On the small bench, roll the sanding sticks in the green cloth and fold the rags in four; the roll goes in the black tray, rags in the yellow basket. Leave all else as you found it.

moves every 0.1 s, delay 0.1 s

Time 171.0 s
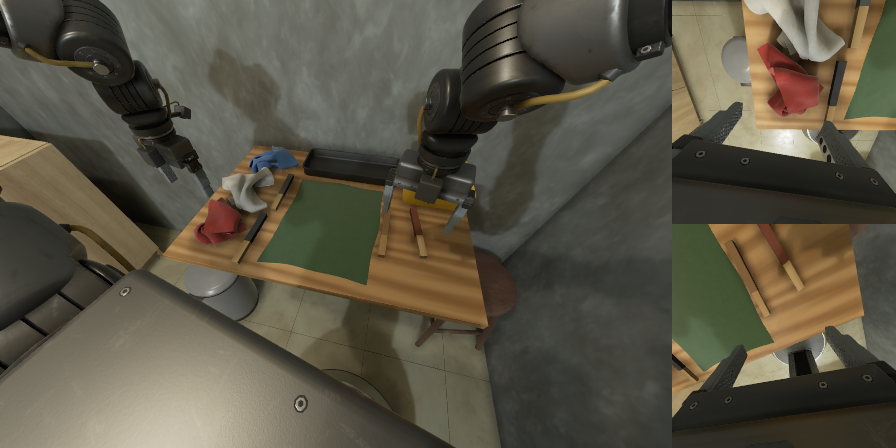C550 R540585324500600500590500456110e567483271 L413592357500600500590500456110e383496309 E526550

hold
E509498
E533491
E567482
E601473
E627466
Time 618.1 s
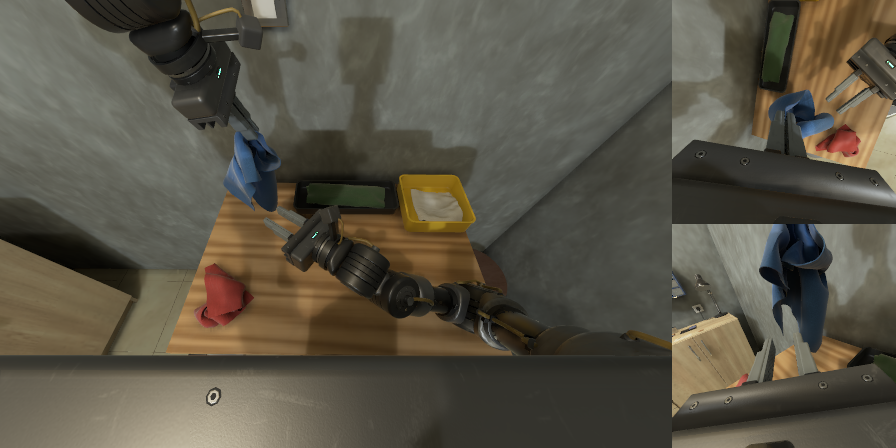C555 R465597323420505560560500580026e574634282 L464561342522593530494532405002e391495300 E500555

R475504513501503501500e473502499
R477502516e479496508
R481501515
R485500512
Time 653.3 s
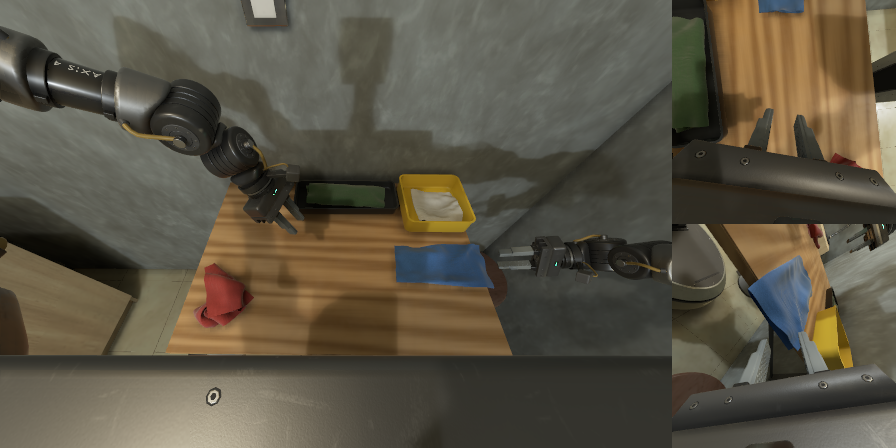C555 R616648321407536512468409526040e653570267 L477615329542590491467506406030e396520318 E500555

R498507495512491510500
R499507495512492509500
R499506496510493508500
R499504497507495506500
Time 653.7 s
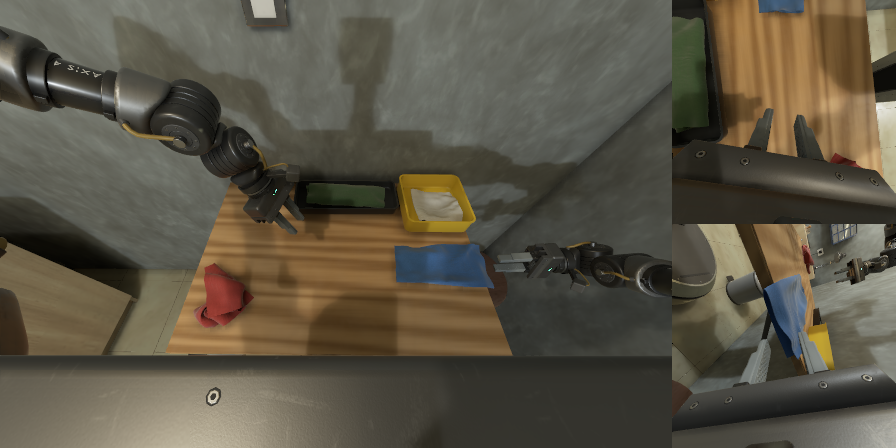C555 R615651319403522505478403507040e649582269 L477615329542590491467506406030e396520318 E500555

R499502498504496504500
R499501499502498502500
hold
R500500500
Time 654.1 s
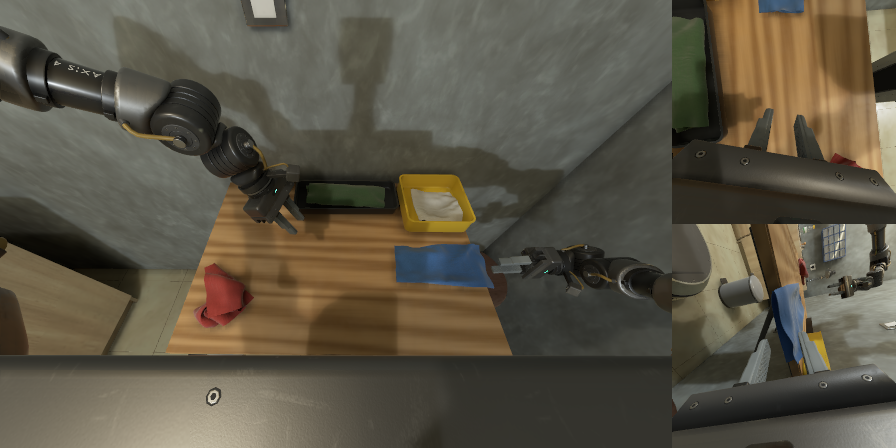C555 R615652319401517502483401501040e647586270 L477615329542590491467506406030e396520318 E500555

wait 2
R496500500500500501506
R491500500500500502500
R485500500500500504500
R481500500500500505500
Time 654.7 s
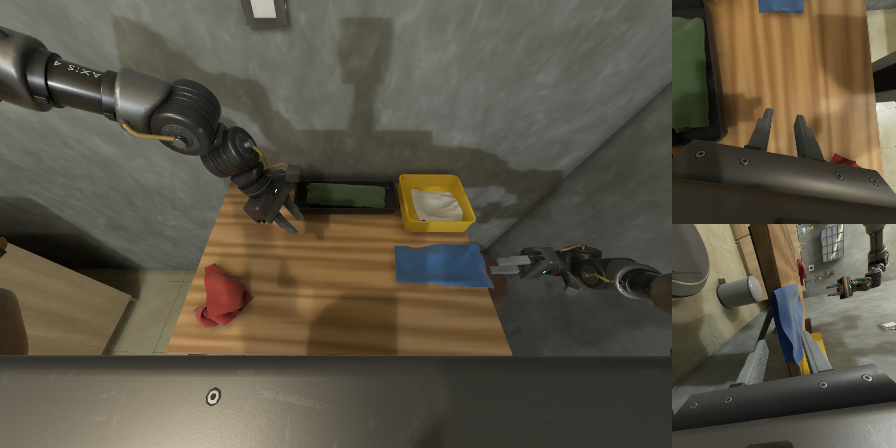C555 R613652319401515502485401501046e647587269 L477615329542590491467506406030e396520318 E500555

R479500499500500504500
R480500499500500503500
R485499500
R490499500500500500496
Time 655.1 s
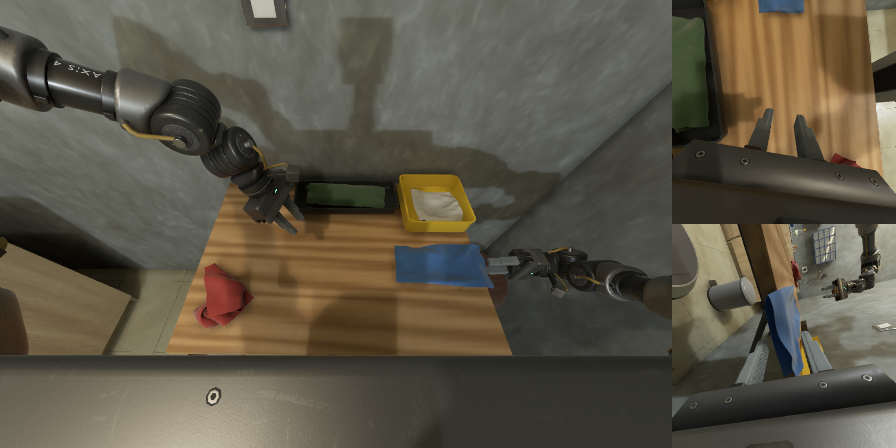C555 R606652319401510502490401501046e646588269 L477615329542590491467506406030e396520318 E500555

R496497501
R499495500500500500490
R502494500
R504494500500500500494
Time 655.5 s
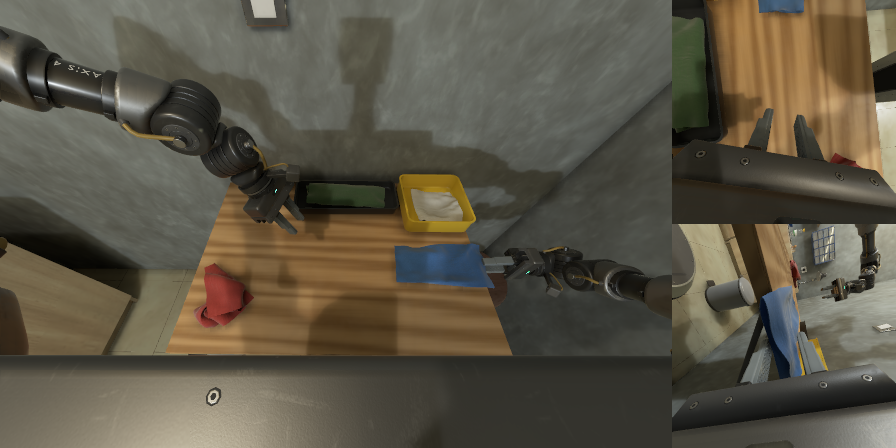C555 R603651319401510502490401501036e647586268 L477615329542590491467506406030e396520318 E500555

R506494500
R505495499500500500496
R504495500
hold
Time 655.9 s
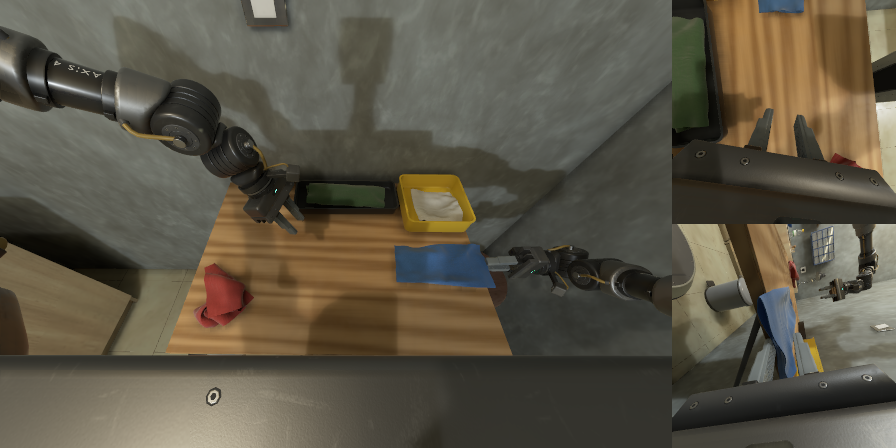C555 R605649319401510502490401501026e648585268 L477615329542590491467506406030e396520318 E500555

R499498500
R496500500500500500496
R495501500
R495501500
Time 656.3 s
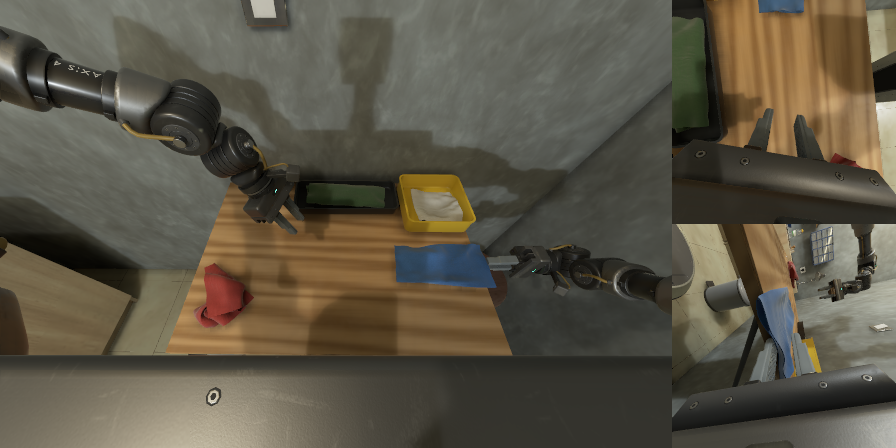C555 R605648319401510502490401501022e648584268 L477615329542590491467506406030e396520318 E500555

R496500500
hold
hold
hold
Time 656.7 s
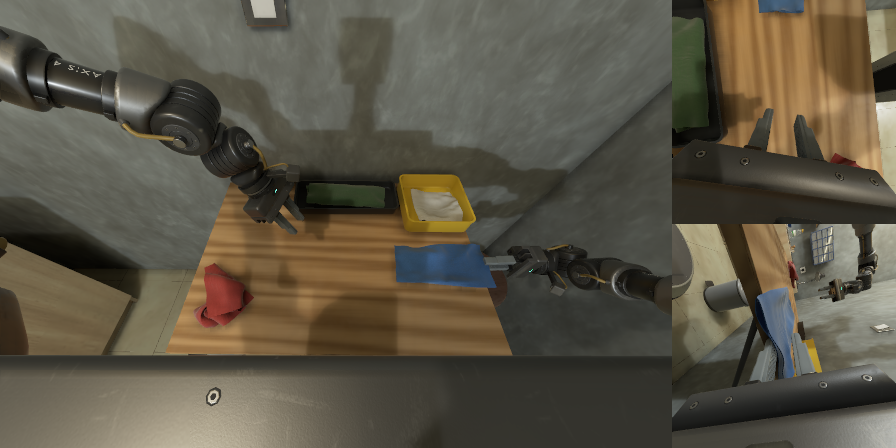C555 R603649319401510502490401501022e648584268 L477615329542590491467506406030e396520318 E500555

R501501499500500500492
R501502499500500500486
R500503500
R500503501500500500490
hold
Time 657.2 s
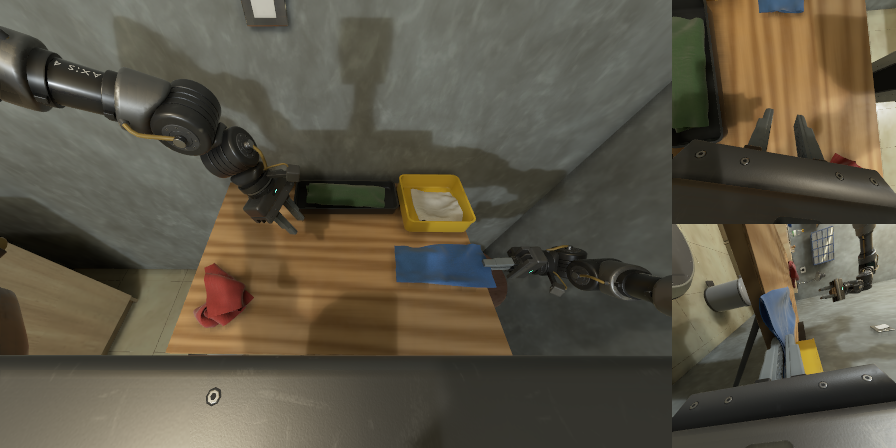C555 R604649319401510502490401501003e648585268 L477615329542590491467506406030e396520318 E500555

R500501500
hold
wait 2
R498495500500500498500
R496489500500500495500
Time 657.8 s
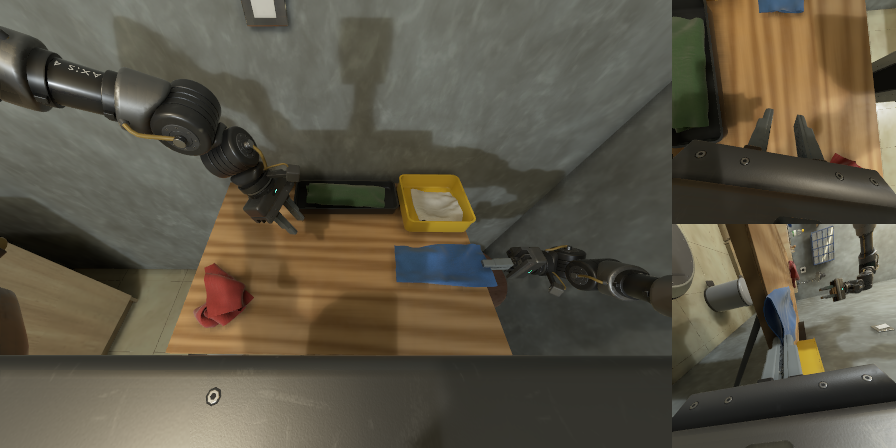C555 R604650319401510502490401501003e648585268 L477615329542590491467506406030e396520318 E500555

R493478501500500491500
R490471501500500488500
R487466501500500486500e515447491
R485464500500500484500
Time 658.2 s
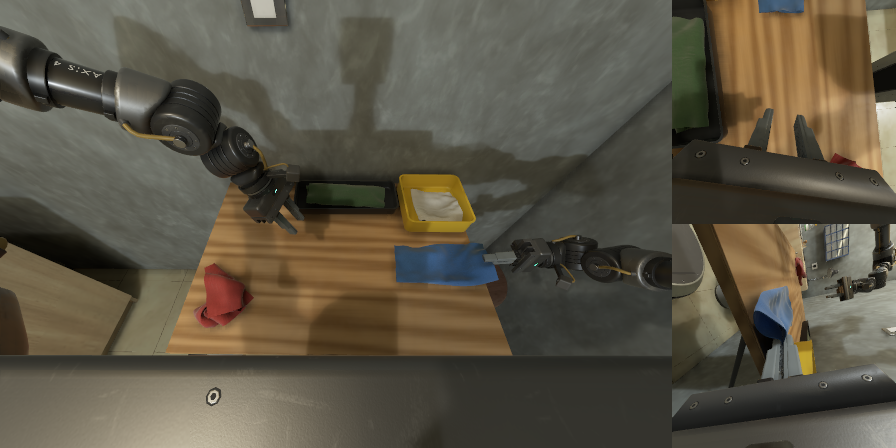C555 R600641320403523502477403501003e652572268 L477615329542590491467506406030e396520318 E500555

R483464499500499483500
R482465501500499483500
R482466502499499483500
R481465503499499483500
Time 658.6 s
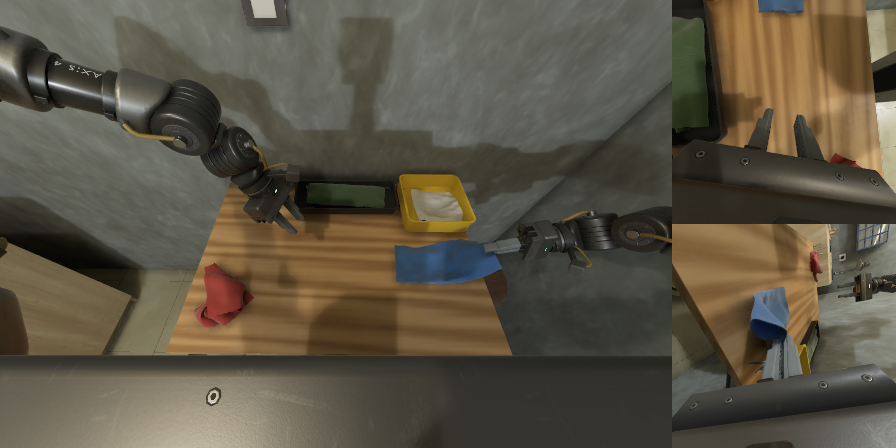C555 R594627320410544502456410501003e657556262 L477615329542590491467506406030e396520319 E500555

R481465503500499483500
R482465502500500483500
R484465502499500482500
R485465503499500482500
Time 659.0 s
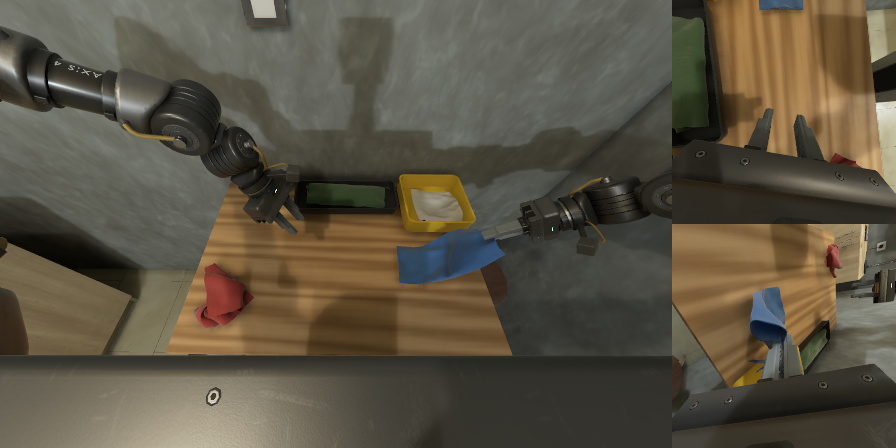C555 R586612321425566502434425502003e657548259 L477615329542590491467506406030e396520319 E500555

R487465504500499482500
R489465505500499482500e491472523
R492464505499500481500e487466527
R493464505499500481500e484461528
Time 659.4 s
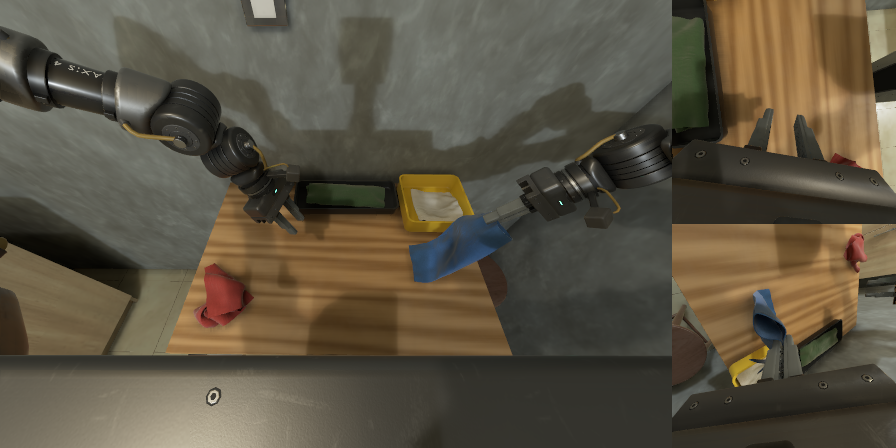C555 R582600322441581501419441502003e655541265 L477615329542590491467506406030e396520318 E500555

R493464505499500482500e480459528
R494464506499500482500e476455527
R498464510499500483500e471449524
R502464515500499483500e467444519
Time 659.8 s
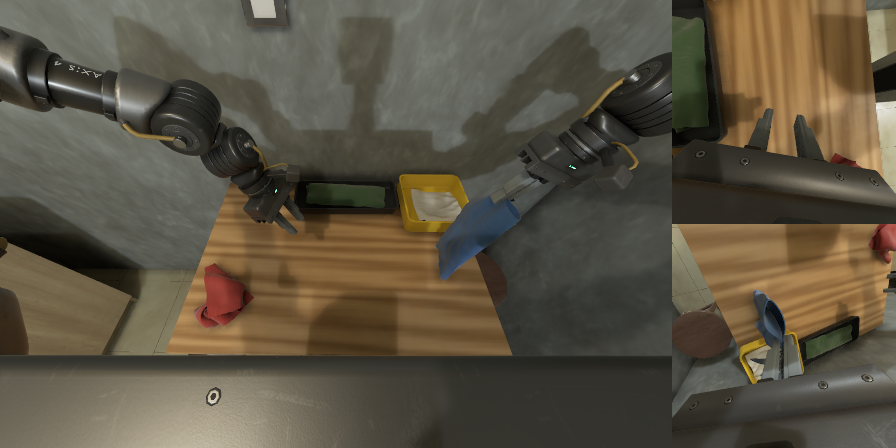C555 R580584325466594501406466503003e645520278 L477615329542590491467506406030e396520318 E500555

R507468520500499486500e466447513
R510473522500500489500e469457510
R511479521500500492500e474467507
R510484517500500494500e478474504
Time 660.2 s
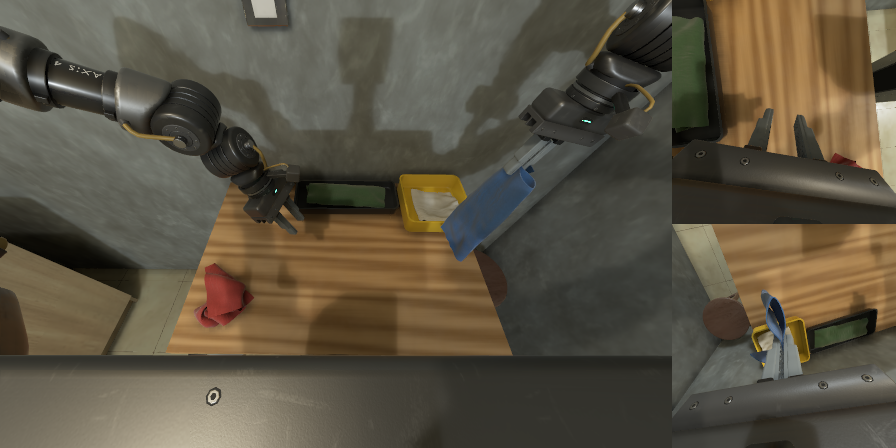C555 R583573332480598500402480502003e636505282 L477615329542590491467506406030e397520319 E500555

R507490511500500496500e484482503
R504493507500500497500
hold
hold
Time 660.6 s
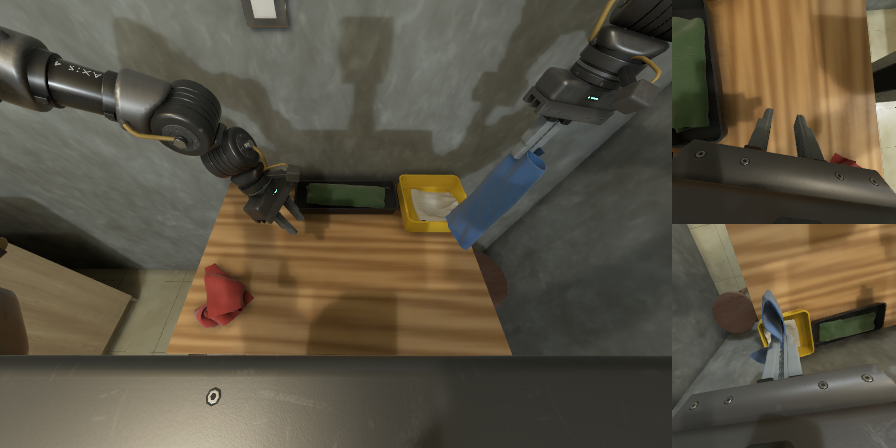C555 R585569337486599500401486502003e629497283 L477615329542590491467506406030e396520319 E500555

hold
hold
hold
hold
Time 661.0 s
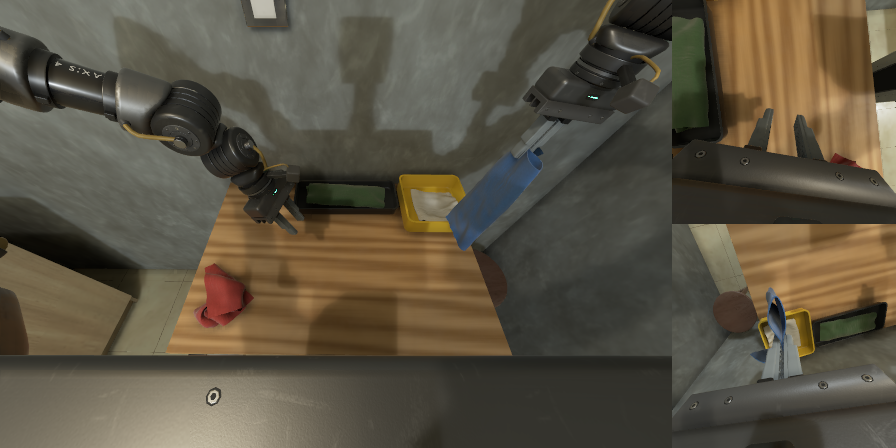C555 R585569337486599500401486502003e628497283 L477615329542590491467506406030e396520318 E500555

hold
hold
hold
hold
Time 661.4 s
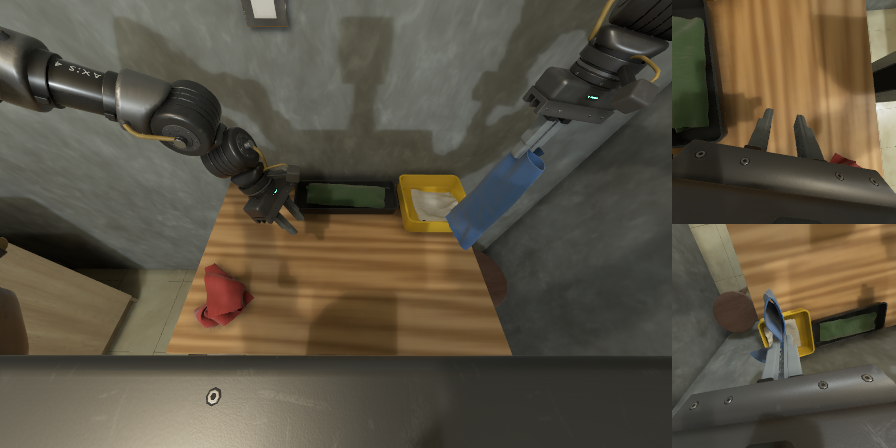C555 R585569337486599500401486502003e629497283 L477615329542590491467506406030e396520318 E500555

hold
hold
hold
hold
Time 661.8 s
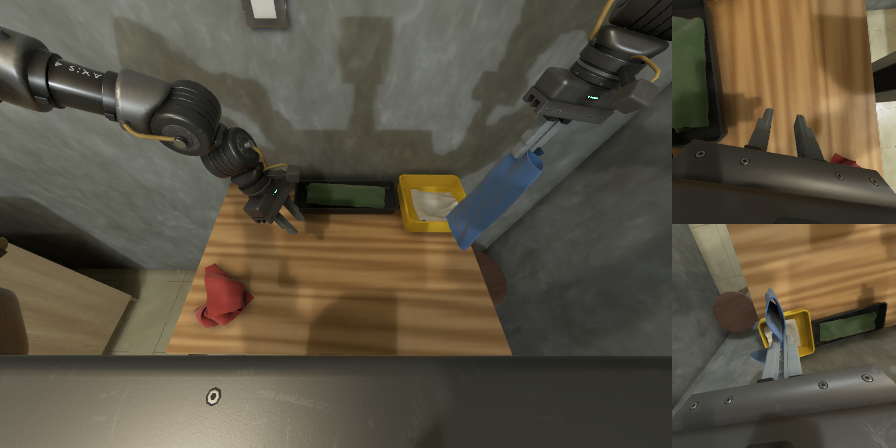C555 R585569337486599500401486502003e629497283 L477615329542590491467506406030e396520318 E500555

hold
hold
hold
hold
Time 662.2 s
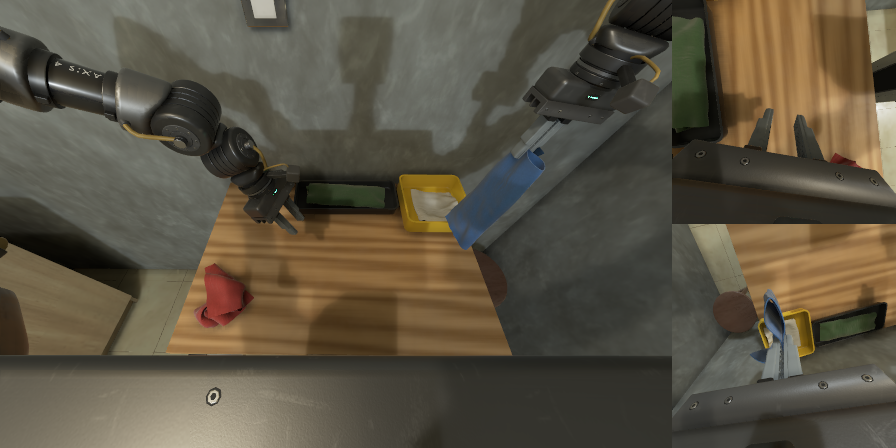C555 R585569337486599500401486502003e629497283 L477615329542590491467506406030e396520318 E500555

hold
hold
hold
hold
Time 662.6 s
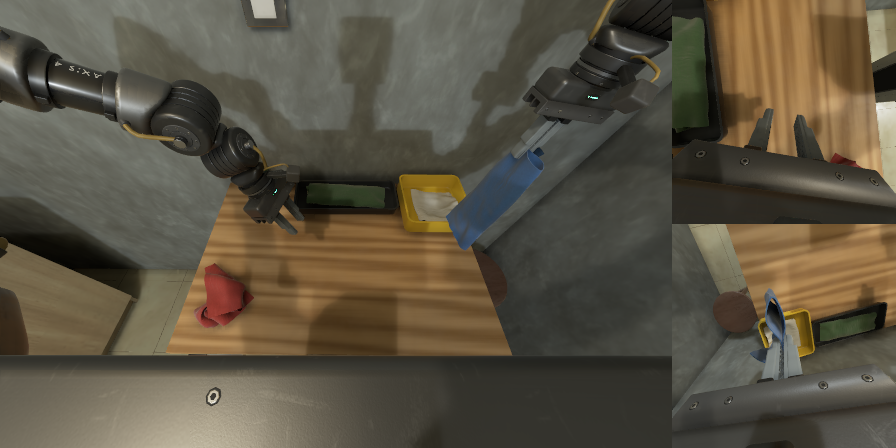C555 R585569337486599500401486502003e629497283 L477615329542590491467506406030e396520319 E500555

hold
hold
R501500502
R502499506
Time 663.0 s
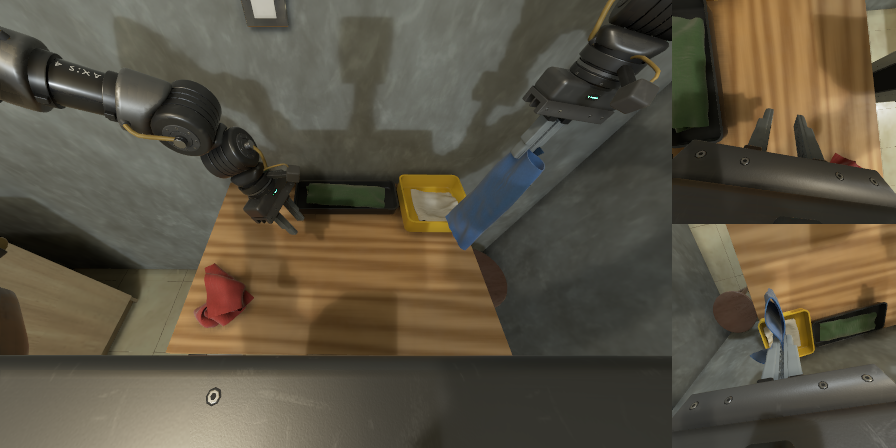C555 R585569337486599500401486502003e629497283 L477615329542590491467506406030e396520319 E500555

R504499512
R506499518500500499500
R507500522
R508500525
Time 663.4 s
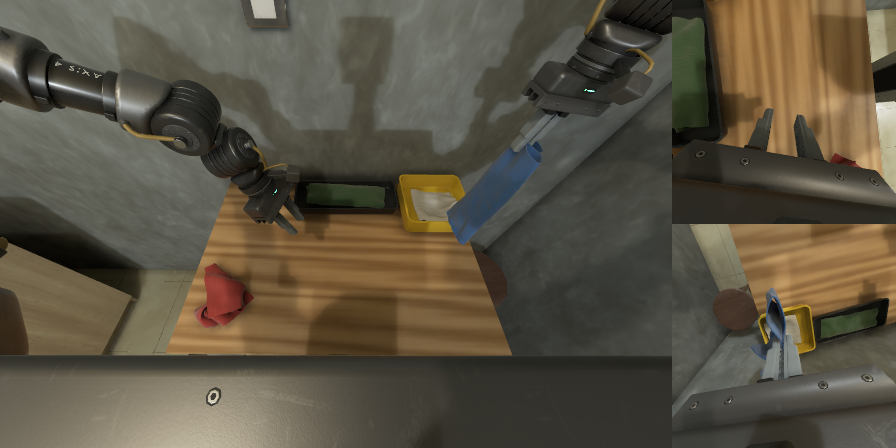C555 R587569342486599500401486502003e626497286 L477615329542590491467506406030e396520319 E500555

R508499526501500499500
R509499527
R509499527
R509499527500500499500
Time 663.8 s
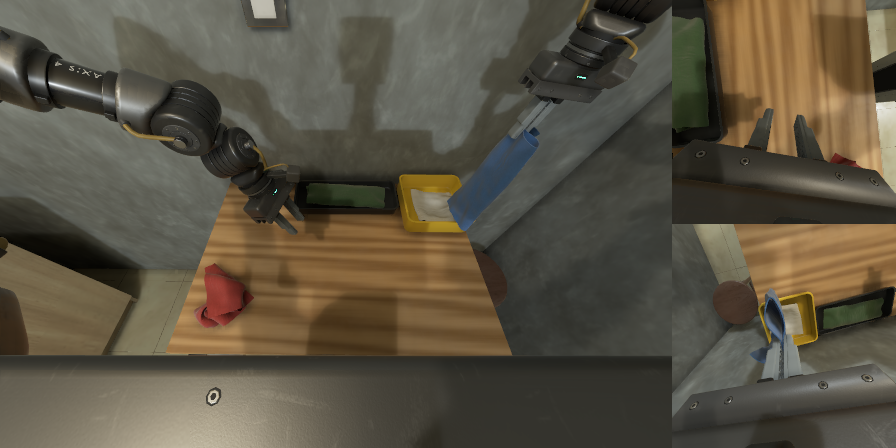C555 R590569352487599500401487502003e621497292 L477615329542590491467506406030e396520319 E500555

R508499527500500498500
R508499527 L500500500
R508500527
R509502526
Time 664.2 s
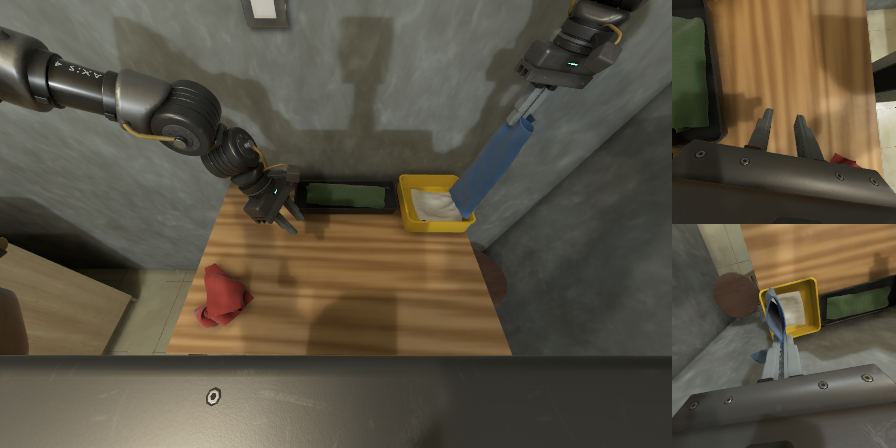C555 R594568364488599500401488502003e610497301 L477615329542590491467506406030e397520318 E500555

R509509523500501498500
R508516518
R505522511500502498500
R504525505501502498500
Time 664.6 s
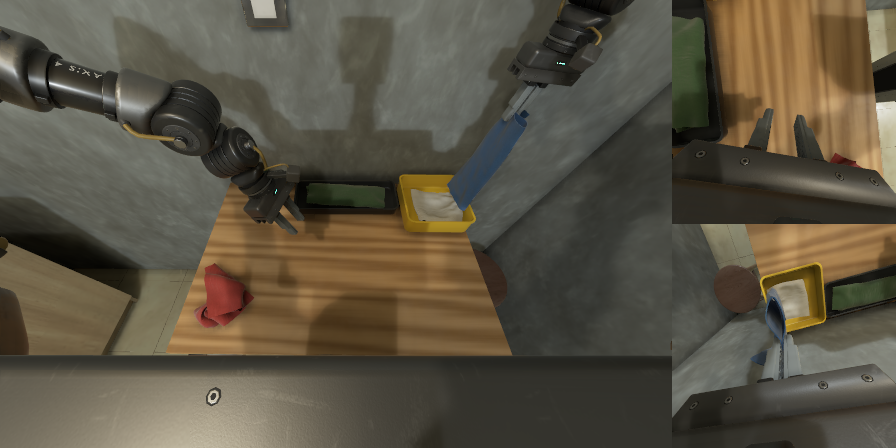C555 R597573371490599499401490503003e605500307 L477615329542590491467506406030e397520318 E500555

R502525501501502498500
R502522500
R501515500500501499500
R500510500500501499500
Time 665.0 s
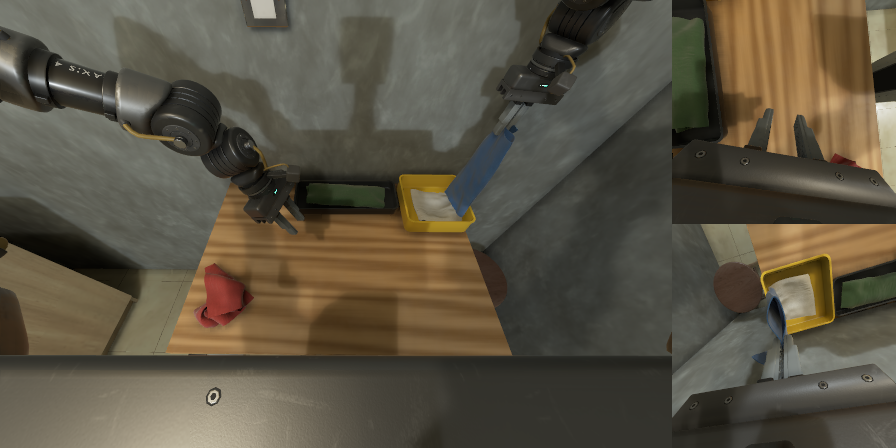C555 R598583372492600500400492505003e608506309 L477615329542590491467506406030e396520319 E500555

R496507500500501497500
R493508499500500496500
R488511500500500494500
R485514500499500493500
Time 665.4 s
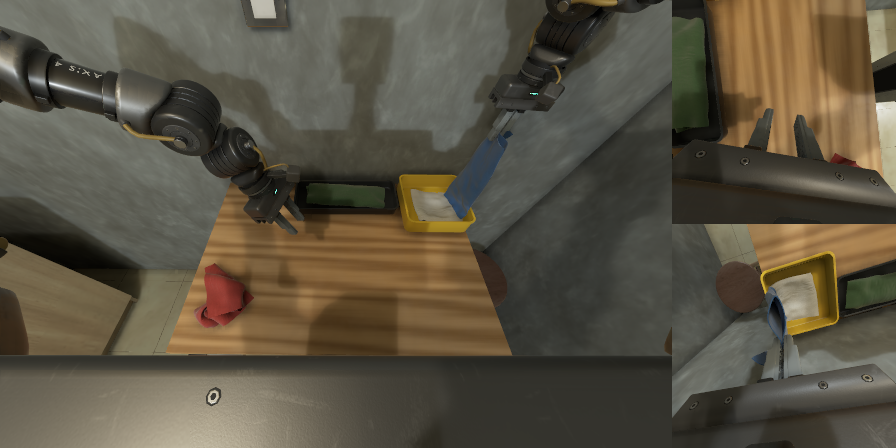C555 R596586372496600500400496506003e608507310 L477615329542590491467506406030e396520319 E500555

R482516500499500492500
R481515501500499493500e482500509
R481515500500499494500e484502508
R481515499500500495500
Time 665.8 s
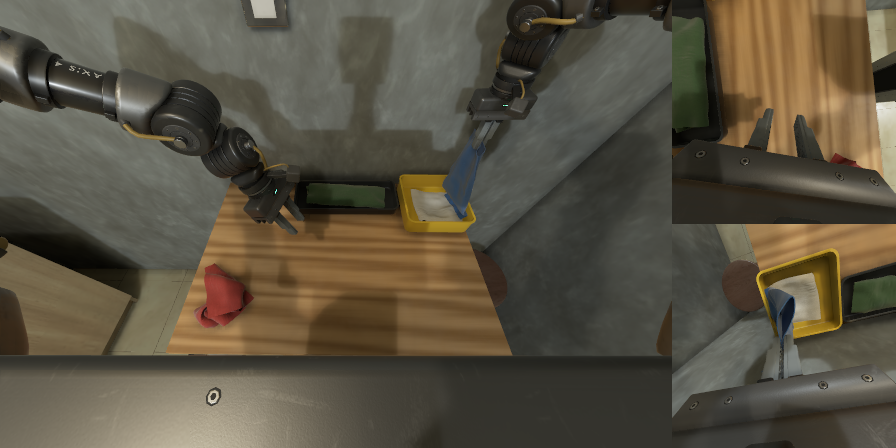C555 R589592373506600499400506505003e602508313 L477615329542590491467506406030e397520318 E500555

R481515499500500497500
R481515500500499497500
R480515500500499497500
R480515500500499497500
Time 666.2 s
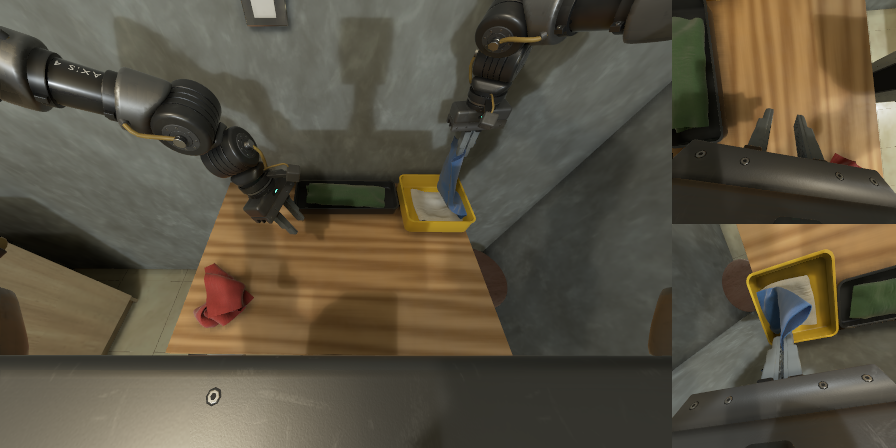C555 R582598372511599499401511505003e597510317 L477615329542590491467506406030e396520318 E500555

R480514500500499498500
R480515500500499497500
R480514500
R480515500500500497500
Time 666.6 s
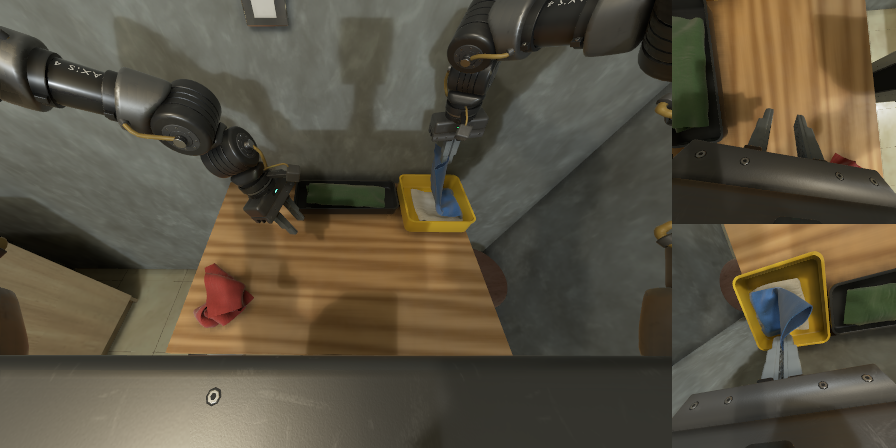C555 R574604373515599499401515503003e591513320 L477615329542590491467506406030e396520318 E500555

R480515500500499497500
R481515500500499497500
R482513500500499498500
R485511500500500498500
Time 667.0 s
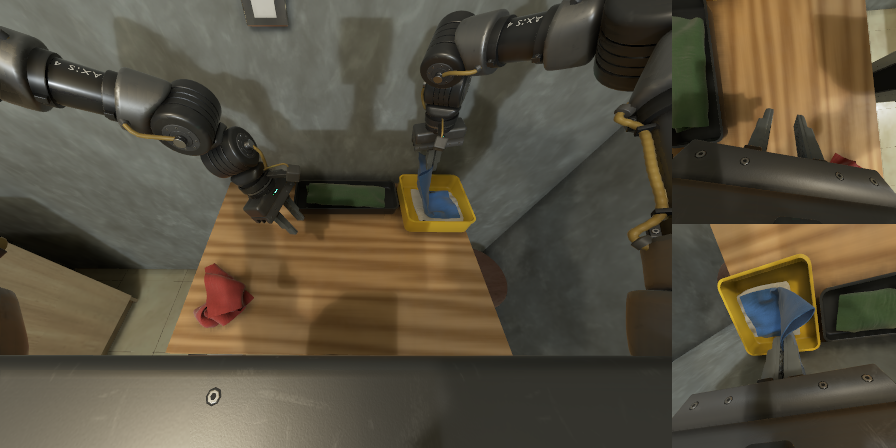C555 R565610373519598499402519502003e582518324 L477615329542590491467506406030e397520318 E500555

R489508500
R493505500500500499500
R497502500
hold
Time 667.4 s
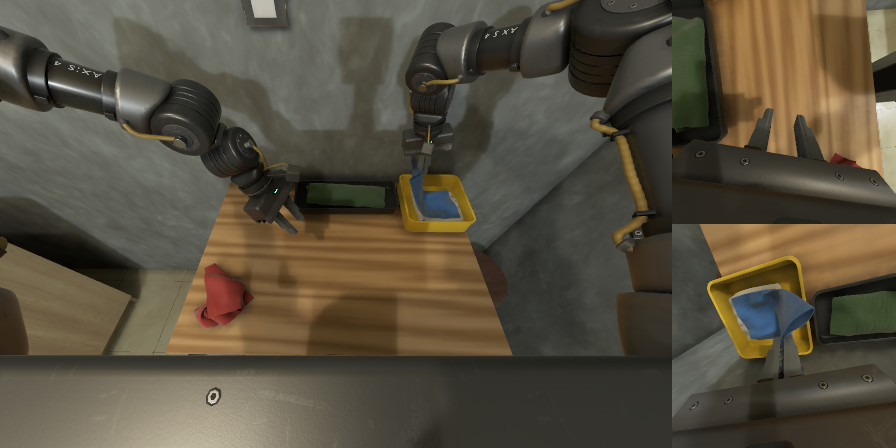C555 R562613373520598499402520502003e579520325 L477615329542590491467506406030e397520318 E500555

hold
hold
hold
hold
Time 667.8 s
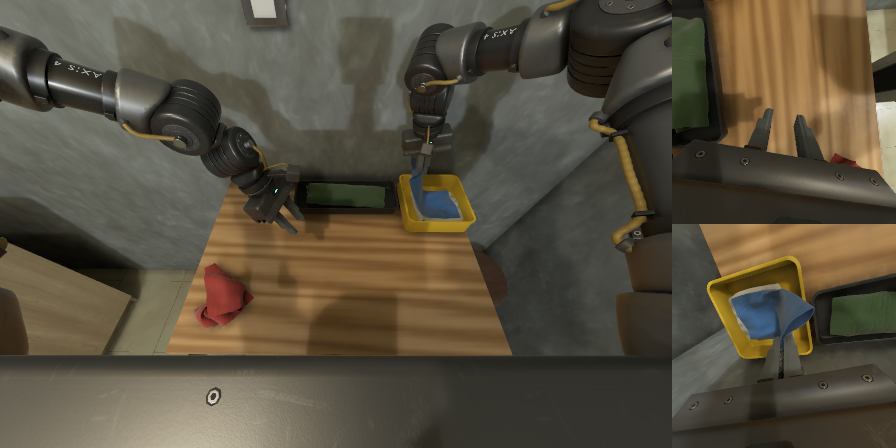C555 R562613373520598499402520503003e579520325 L477615329542590491467506406030e396520318 E500555

R499500500
R496500500500500499500
R491500499500500498500
R485500499500500497500
